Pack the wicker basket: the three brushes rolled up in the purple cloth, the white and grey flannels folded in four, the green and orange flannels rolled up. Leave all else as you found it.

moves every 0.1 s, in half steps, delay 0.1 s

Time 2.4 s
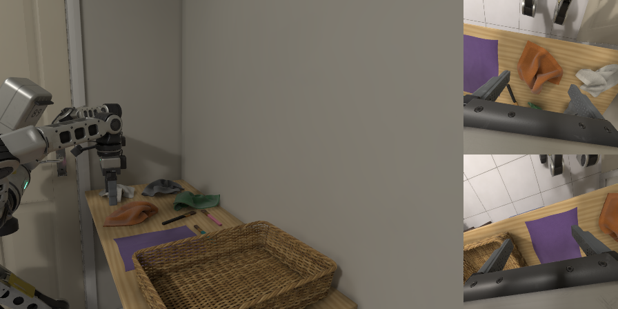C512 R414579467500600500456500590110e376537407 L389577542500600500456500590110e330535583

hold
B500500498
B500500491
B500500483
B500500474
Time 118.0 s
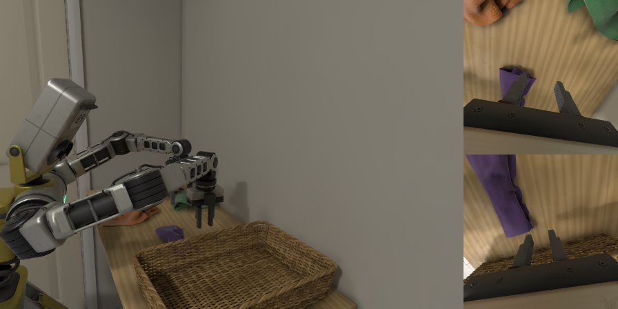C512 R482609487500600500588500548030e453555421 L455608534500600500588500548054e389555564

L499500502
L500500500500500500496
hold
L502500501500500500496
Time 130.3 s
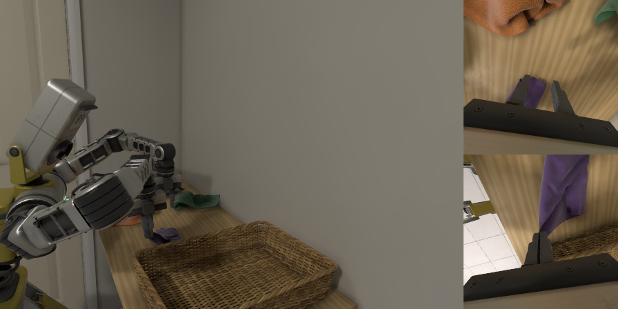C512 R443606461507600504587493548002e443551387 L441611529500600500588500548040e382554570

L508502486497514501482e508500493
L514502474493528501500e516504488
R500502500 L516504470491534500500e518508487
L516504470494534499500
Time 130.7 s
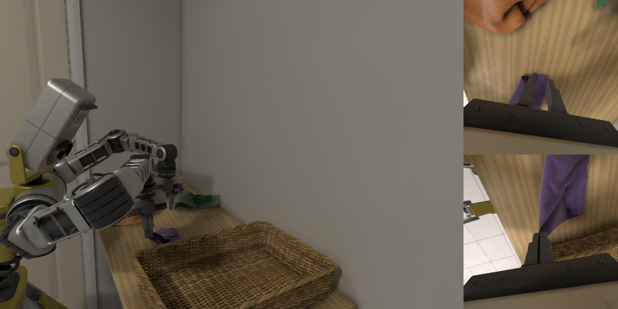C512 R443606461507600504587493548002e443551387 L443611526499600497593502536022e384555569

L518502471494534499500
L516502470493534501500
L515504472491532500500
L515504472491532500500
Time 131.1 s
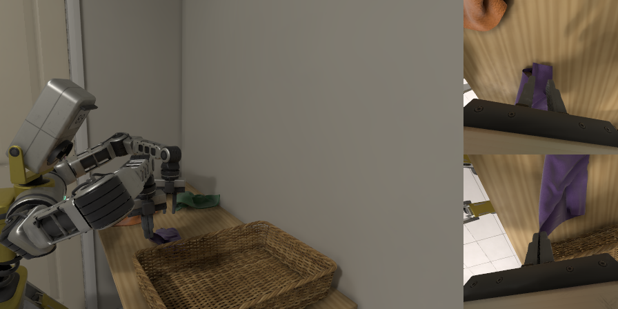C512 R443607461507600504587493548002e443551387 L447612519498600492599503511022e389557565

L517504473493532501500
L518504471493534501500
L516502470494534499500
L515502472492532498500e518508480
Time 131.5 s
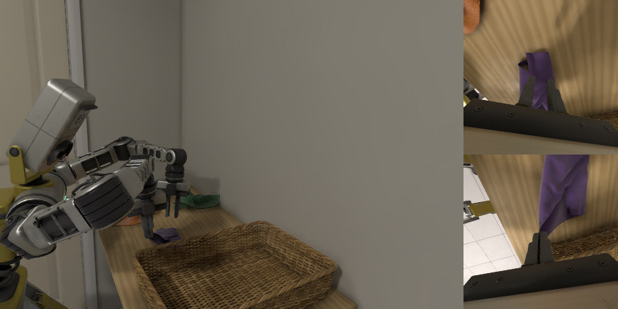C512 R443607461507600504587493548002e443551387 L451613513495599487599503485022e394561562

L515504472491532500500e520508477
L517504473493532501500
L516504470493532501500
L515506472494530499500
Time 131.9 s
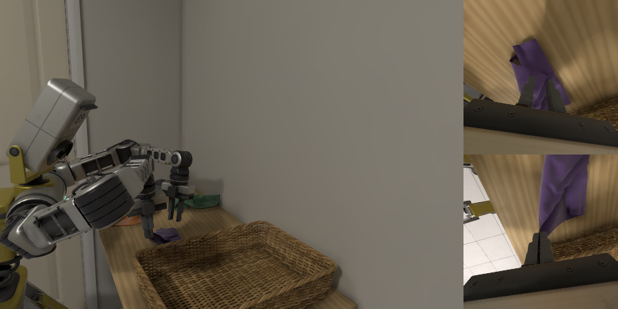C512 R443607461507600504587493548002e443551387 L454614507491598483592502461022e398564556

L510520478496520500500
L504532484
L502540488
L501540489
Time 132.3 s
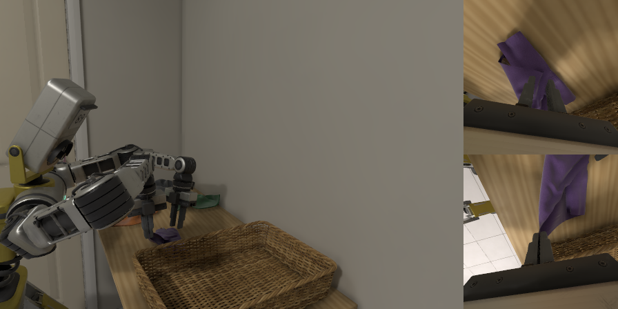C512 R443607461507600504587493548002e443551387 L456619502489598482587500450022e402568552

L499530493
L500520496
L499516497e500500500
L497516496
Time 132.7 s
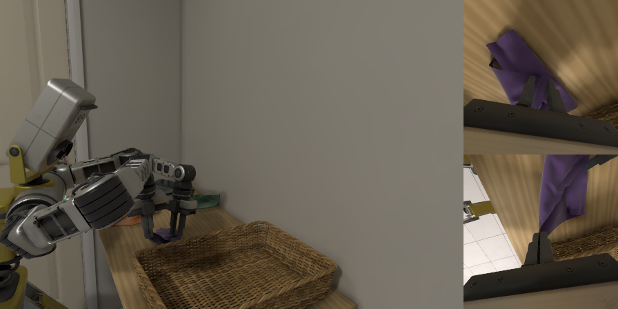C512 R443607461507600504587493548002e443551387 L456625501489598482587500451022e403571552

hold
hold
hold
L501502503
L501504503501500498500
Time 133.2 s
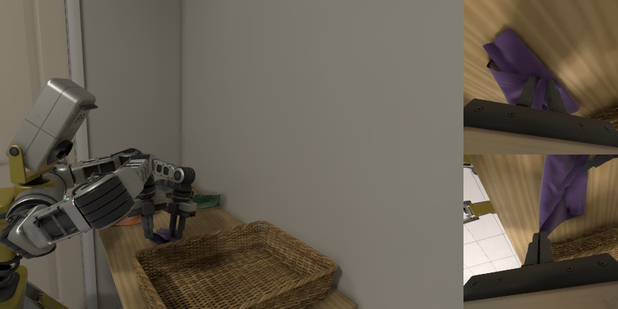C512 R443607461507600504587493548002e443551387 L456626500489598482587500451022e403571552

L501506503
L501506503
L501506503
L501506503500498500492
hold
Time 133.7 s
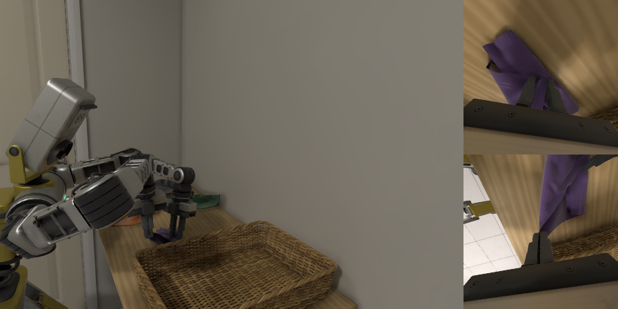C512 R443607461507600504587493548002e443551387 L456627501490598482587500451022e403571552

L500506500500500500500
hold
L500506500500500500496
hold
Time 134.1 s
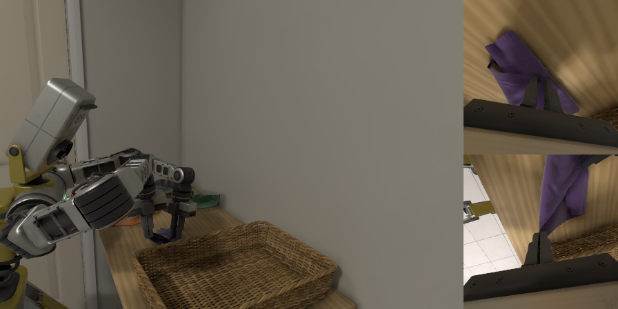C512 R443607461507600504587493548002e443551387 L456627501490598482587500451014e402571552

hold
hold
L500506500500502500496
hold
L500506500500500500504
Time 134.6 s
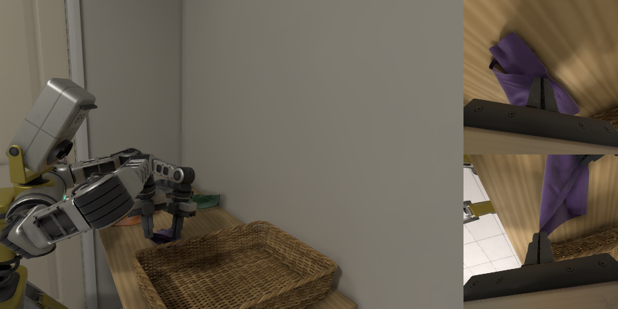C512 R443607461507600504587493548002e443551387 L456627501490598482587499451004e402571553

hold
L498506499500500500495
hold
hold
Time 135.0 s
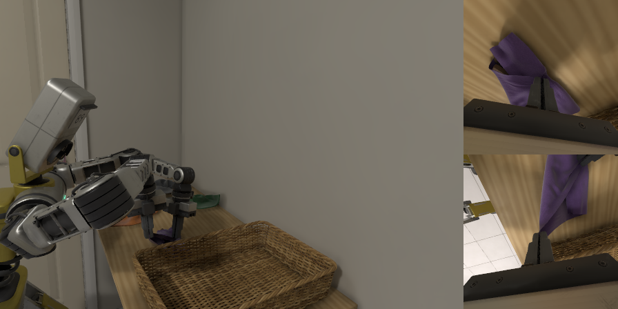C512 R443607461507600504587493548002e443551387 L456627501491598482587499451002e402571553

hold
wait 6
L496498500504496502500
L492488502506492501500
L490482501506492501500
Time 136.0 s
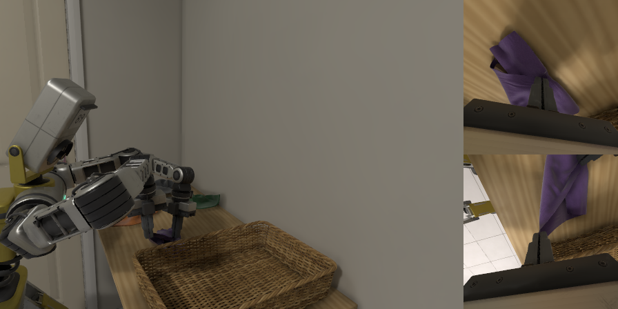C512 R443607461506600504587493548002e443551387 L456626501491598483588500453002e402571553

L492478502504492500500
L493478501505492498500
L493480501507492499500
L496488500504494500500
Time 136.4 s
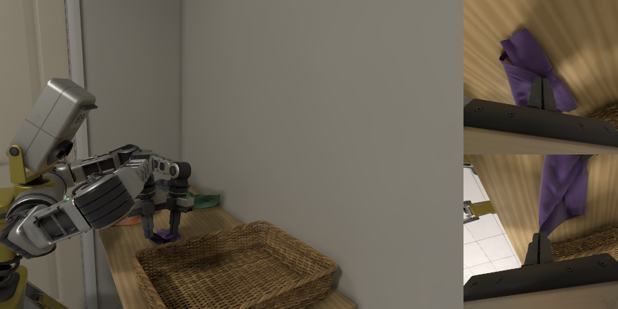C512 R443607461507600504587493548002e443551387 L454622501492599487591502459002e401567553

hold
hold
hold
hold
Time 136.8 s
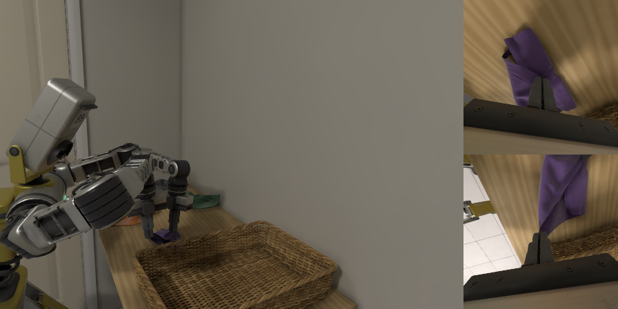C512 R443607461507600504587493548002e443551387 L454621501492599488592502460002e401566553

hold
L487488507503488499500
R498502499 L473476512505474498500e479470521
L466470516507470499500e474464522
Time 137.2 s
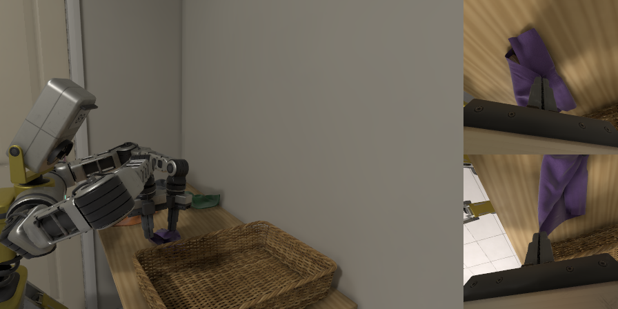C512 R443607461506600504587493548002e443551387 L452619502494599489594502466002e400565554

R498504499 L469472515506470501500e476470519
R498504499499500502500 L470472513506470501500
R498504499 L467474514507470499500
R496504498 L462482511507470499500
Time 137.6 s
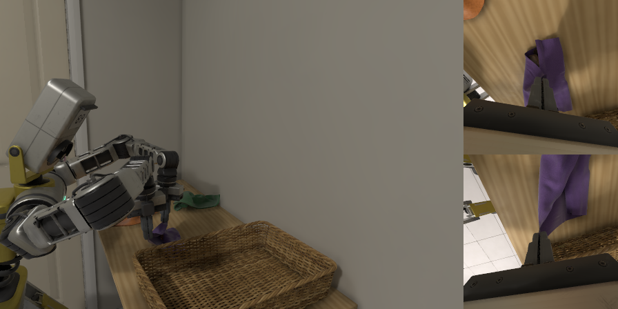C512 R443607461506600503588493548002e443551387 L445613505496600493599503489002e395558558

R494506499 L458490506505470498500
R494508499499500502500 L457494504505470498500
R496508500 L457494504505468498500
R496508500 L457496504505468498500e475472509
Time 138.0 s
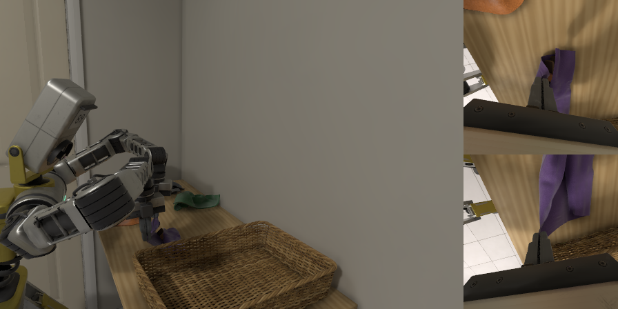C512 R441609461505600503588494548002e443551387 L435610507499600497599502512002e389553562

R494510499499500502500 L455496503505470498500
R489516496 L461508497504476500500
R484522496498500504500 L465522492502482501500
R482526495498500504500 L467528489499486502500
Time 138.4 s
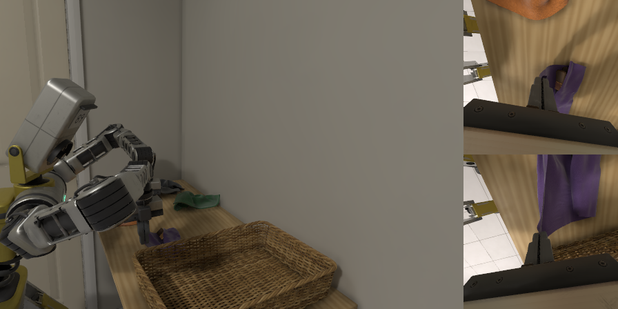C512 R439612460504600502588496548002e444552388 L427611507500600500595500532002e384549564

R482526495497500505500e502502501 L466528491499486502500
R481526494 L466528491500484500500
R480528496498500504500 L469528490500486500500
R480532496 L474532493500492500500
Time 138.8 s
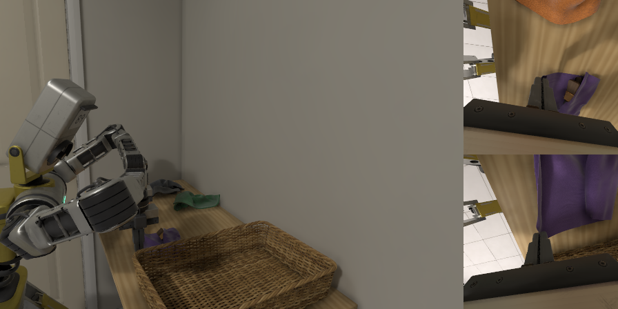C512 R435617459501600500588499548002e444553388 L419617504500600500591500542002e383549565

R482536495 L481536494e503502499
R482536495 L481536494
R482534495 L482534495
R489522496 L490522497
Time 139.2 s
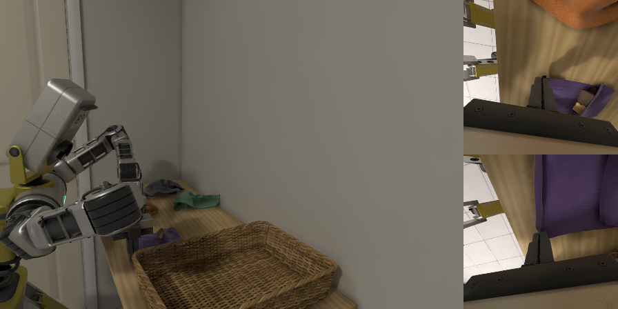C512 R431625458500600500588500548002e446555389 L415625503500600500590500544002e384550565

hold
hold
hold
R500498500500500500514 L499500502500498500514
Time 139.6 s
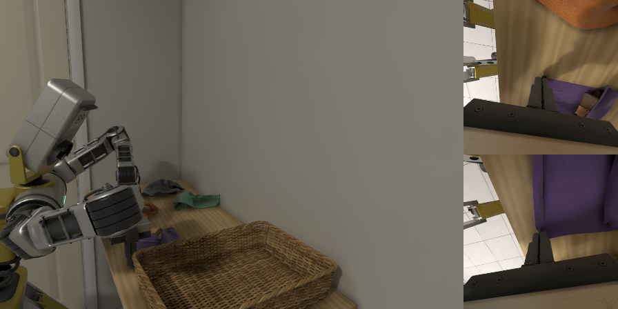C512 R430627458500600500588500548002e447556389 L414627503500600500590500544002e385551565

R500500500
R502502501 L500502500500500500500
hold
R500502500 L500502500
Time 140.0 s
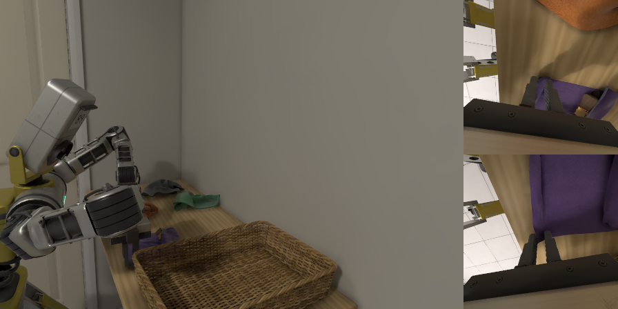C512 R430627458500600500588500548016e447556389 L414627503500600500589500545016e385551565

L500502500
L500500500
R502486501 L502486501500498500500
R502470501 L502470501500496500500
R504462502 L504462502500494500500
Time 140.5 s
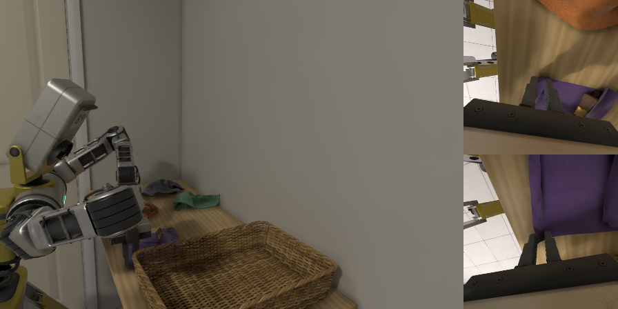C512 R431626458500600500588500548016e447556389 L414626503500600500589500545016e384551565

R507464504499500502514e492484498 L507464504500494500514
R525472514499504502500e497486505 L525472521500500500500
R544478524500506500500e503492515 L545478539500506500500
R554482530500508500500e506494522 L555482546500508500500
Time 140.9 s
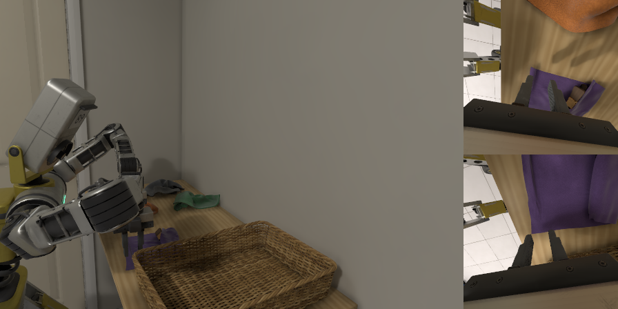C512 R433619459499600500588501547030e445553389 L416619505500600500588500548030e382549566

R556482531500508500500 L555482546500508500500
R554482530500508500500 L555482546500508500500
R554482530500508500500 L556482547500508500500e502504501
R554482530501508498500 L556480547501508498500
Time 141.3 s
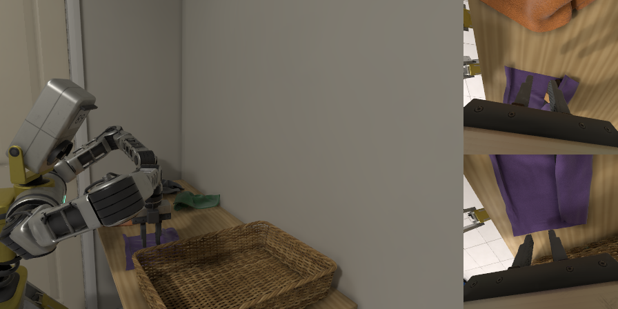C512 R445615466499600500591501542030e447552394 L428615515500600499591501542030e381552569

R551482528501508498500 L549482543503508499500
R532490517 L531490526
R511496506 L511498509
hold
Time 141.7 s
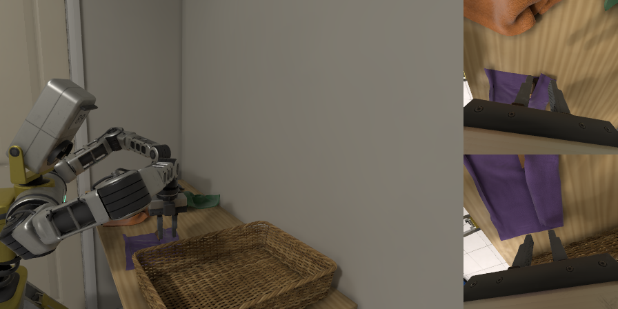C512 R455611471499600500593501537030e449552400 L438611524499600500593501537030e382553569

hold
L505524496498502499496
L510548490498504499500
L513560489500506500500
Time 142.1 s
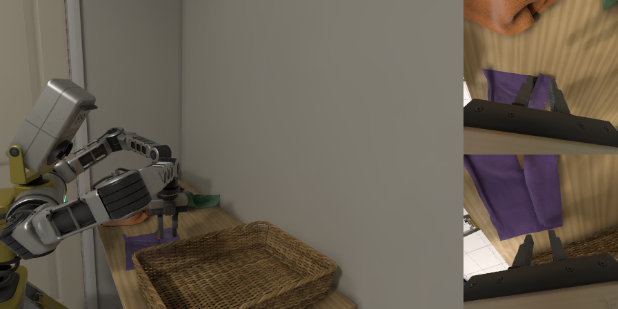C512 R455611471500600500593500537030e448552400 L439613523500600500593500537026e383554569

L512556491e519520495
L506542494499502497500e511512497
L502530496
L500524500500500500500
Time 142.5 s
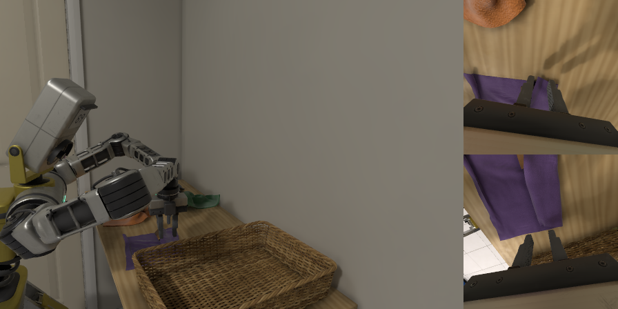C512 R455611471500600500593500537030e448551400 L441625521500600500594500534026e387558568

L500520500
L500512500
hold
hold
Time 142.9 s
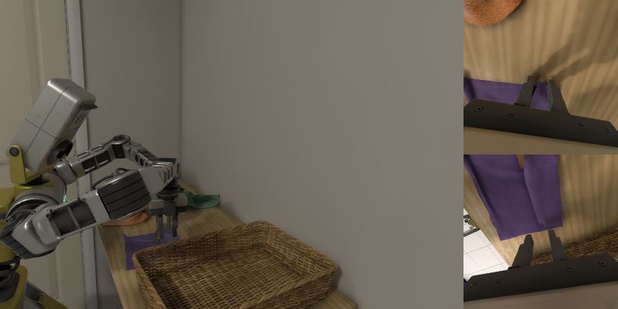C512 R455611471500600500593500537030e449551400 L441629521500600500594500534026e388560568

hold
hold
hold
hold
L500502500
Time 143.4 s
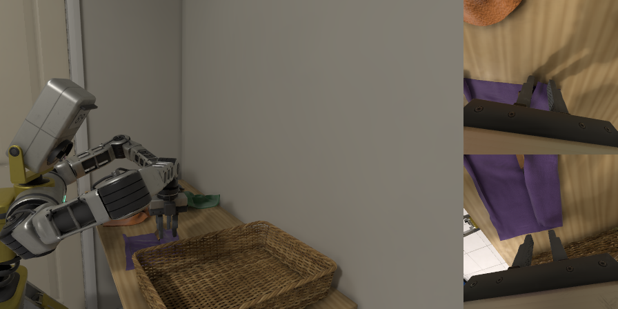C512 R455611471500600500593500537030e449551400 L441629521500600500594500534026e388560568

L500504500
hold
hold
L501502498
hold
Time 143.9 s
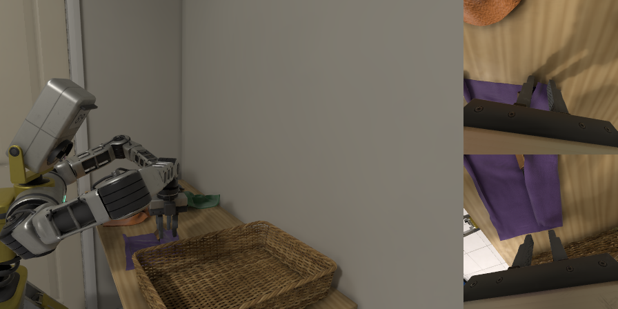C512 R455611471500600500593500537030e449551400 L441629521500600500594500534026e388560568

L500502500
L500502500500500500495
L502504501
L504504500500500500492
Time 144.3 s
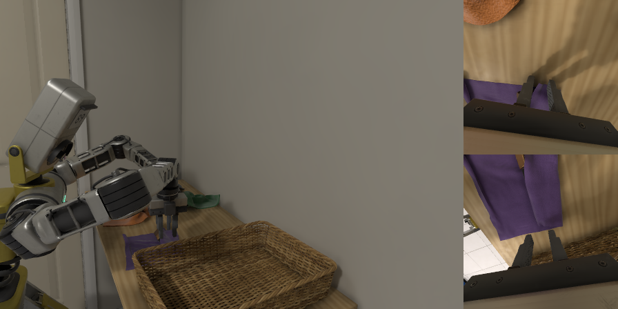C512 R455611471500600500593500537030e449551400 L441630521500600500594500534024e388561568

L504504500500500500493
L504504500500500500493
hold
L502504501499500502497
